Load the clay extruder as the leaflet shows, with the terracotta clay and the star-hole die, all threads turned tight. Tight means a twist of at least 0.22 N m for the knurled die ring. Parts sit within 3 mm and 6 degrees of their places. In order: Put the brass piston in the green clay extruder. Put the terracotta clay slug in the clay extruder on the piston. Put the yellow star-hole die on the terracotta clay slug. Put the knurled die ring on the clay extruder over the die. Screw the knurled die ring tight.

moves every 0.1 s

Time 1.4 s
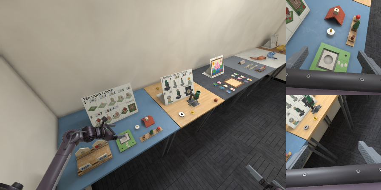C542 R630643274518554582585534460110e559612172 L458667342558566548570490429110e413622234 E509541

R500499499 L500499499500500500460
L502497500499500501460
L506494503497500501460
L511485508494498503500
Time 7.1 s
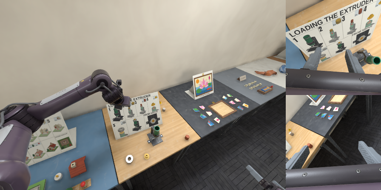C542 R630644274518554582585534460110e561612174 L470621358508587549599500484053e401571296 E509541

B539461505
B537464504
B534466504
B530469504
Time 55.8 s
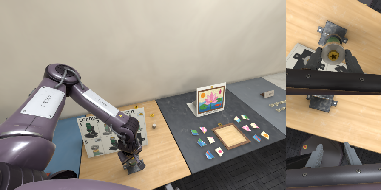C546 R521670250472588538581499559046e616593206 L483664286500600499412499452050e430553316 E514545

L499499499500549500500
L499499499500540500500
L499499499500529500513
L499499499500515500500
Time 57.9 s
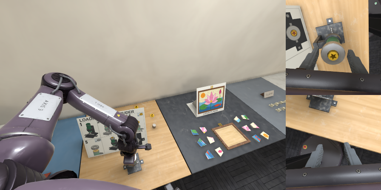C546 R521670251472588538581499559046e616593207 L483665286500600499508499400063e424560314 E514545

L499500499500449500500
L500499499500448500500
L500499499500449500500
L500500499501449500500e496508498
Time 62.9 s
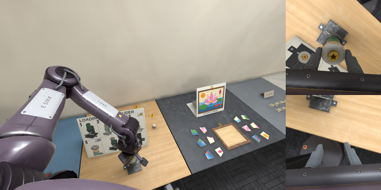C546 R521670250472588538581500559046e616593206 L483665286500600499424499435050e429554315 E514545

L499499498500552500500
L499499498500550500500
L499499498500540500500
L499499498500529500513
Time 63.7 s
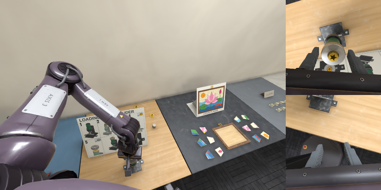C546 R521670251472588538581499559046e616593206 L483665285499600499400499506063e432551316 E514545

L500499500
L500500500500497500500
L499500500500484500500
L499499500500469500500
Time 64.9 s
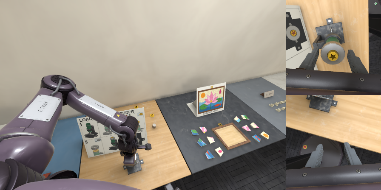C546 R521670251472588538581499559046e616593207 L483665286500600499508499400063e423562313 E514545

L499500499501449500500
L500500499500449499500
L499500499500449500500e495507497
L499500499500448500500
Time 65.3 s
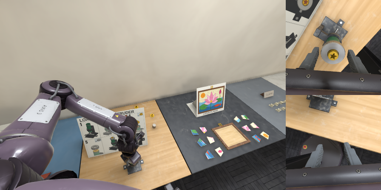C546 R521670251472588538581499559046e616593207 L483665286501600500577499436063e420566312 E514545

L500499500500449500500
L499499499500449500500
L500499499501449500500
L500500499500449500500e499506498
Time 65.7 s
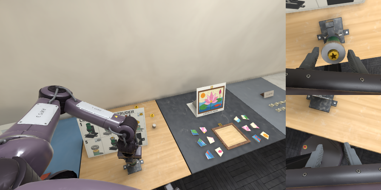C546 R521670251472588538581500559046e616593207 L483665286501600501600499510063e418570310 E514545

L500500499500449500500
L499500499500450500460e501503499
L499500499500460500460
L500499499500472500460
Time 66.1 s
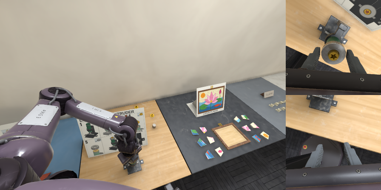C546 R521670251472588538581500559046e616593207 L483665286500600501575499566058e417572309 E514545

L499499499500485500460
L499499499500495500490
L499499499500499500490
L499499499500500500490
hold
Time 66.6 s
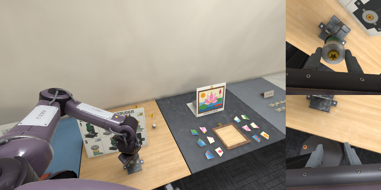C546 R521670251472588538581500559046e616593207 L483665286500600501565499576050e417573309 E514545

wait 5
L498499499
hold
hold
L498499499500515500500
L498499499500531500500e502492503
L498499499500541501500
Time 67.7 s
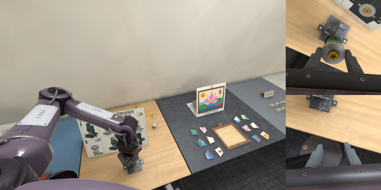C546 R521670251472588538581500559046e616593207 L483665286501600501581499559050e417571309 E514545

L498499499500548500500
L499499499500550500500
L499499499501550500500
L499499499501550500500e506489505
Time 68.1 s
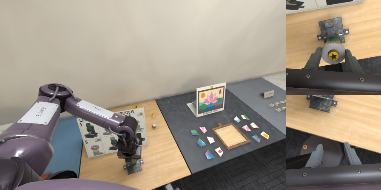C546 R521670251472588538581500559046e616593207 L483665286501600500599499488050e418568311 E514545

L499499499500550500500
L499499499500550500500
L499499499500550500500
L499499499500550500500
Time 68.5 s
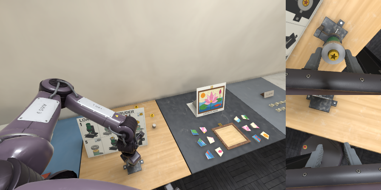C546 R521670251472588538581500559046e616593207 L483665286501600500570499429050e421564312 E514545

L499499498500550500500e508487505
L499499498500550500500
L499499498500550500500
L499499498500550500500
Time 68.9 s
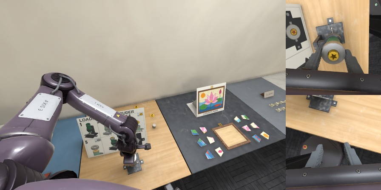C546 R521670251472588538581500559046e616593206 L483665286501600499491499400050e424559314 E514545

L499499498500550500500
L499499498500547500500
L499499498500543500500
L499499497500539500500e509489503
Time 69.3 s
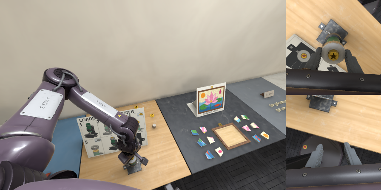C546 R521670250472588538581500559046e616593206 L483665286500600499429500430050e427556315 E514545

L499499497500535500500
L499499497499529500490
L498499498499523501490
L498499499500514501490
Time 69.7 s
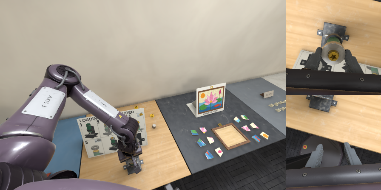C546 R521671250472588538581500559046e616593206 L483666286500600499406500466050e430553316 E514545

hold
hold
hold
hold
hold
L498500498500501500518
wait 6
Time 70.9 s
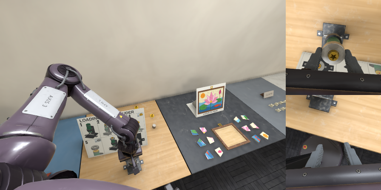C546 R521671250472588538581500559046e616593206 L483666286500600500405500470050e430553316 E514545

hold
hold
L500499500
hold
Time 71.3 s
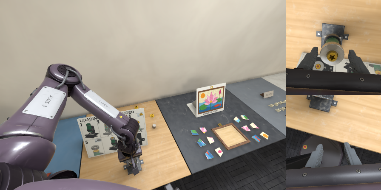C546 R521671251472588538581500559046e616593207 L483666286499600499404499470068e431553316 E514545

hold
L500496500
L499489499501498499500
L497486501503495498500
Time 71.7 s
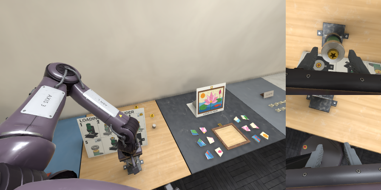C546 R521671251472588538581500559046e616593207 L483664286500600500405500469068e430551316 E514545

L493488504505492497500
L487490510507489497500e471504492
L479491516508488496500e452511484
L473490520509487495500e443509476
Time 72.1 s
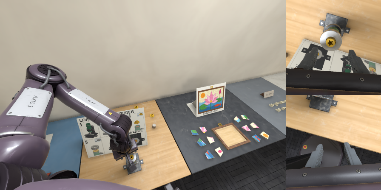C546 R521670251472588538581500559046e616593207 L477658291504599510411508455068e416552312 E514545

L469486523509486495500e440505467
L469485522509487496500e447501463
L473487520509488497500e456501465
L480491515507490497500e466503468
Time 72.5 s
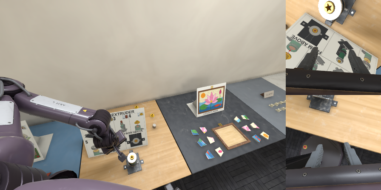C546 R521671251472588538581499559046e617593207 L465652301507597525423521440068e393553296 E514545

L487496509504494498500e478505476
L493498504502497499500e489503486
L497499501501499500500e496501495
L500499500
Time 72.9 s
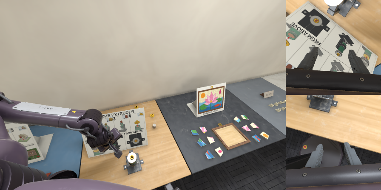C546 R521670251472588538581499559046e617593207 L461651304508595529427525437068e386554289 E514545

hold
hold
hold
hold
L501500498
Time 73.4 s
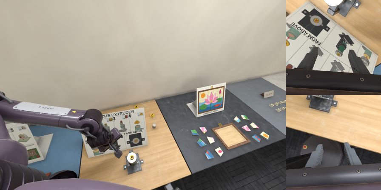C546 R521670251472588538581499559046e617593207 L461651304508595529427525437068e386554289 E514545

hold
hold
hold
hold
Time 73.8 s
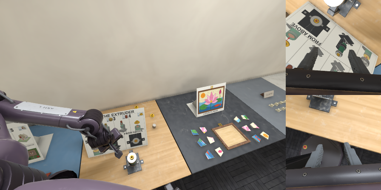C546 R521670251472588538581499559046e617593207 L461651303508595529427525437068e387554289 E514545

hold
hold
hold
hold
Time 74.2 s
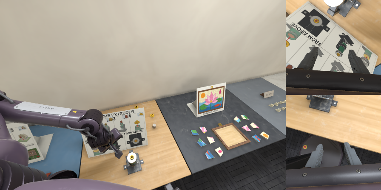C546 R521670251472588538581499559046e617593207 L461651303508595529427525437068e387554289 E514545

hold
hold
hold
hold
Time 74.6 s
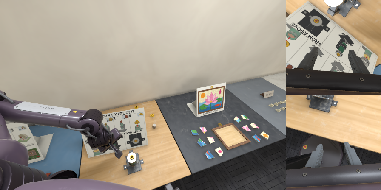C546 R521670251472588538581499559046e617593207 L461651303508595529427525437068e387554289 E514545

done
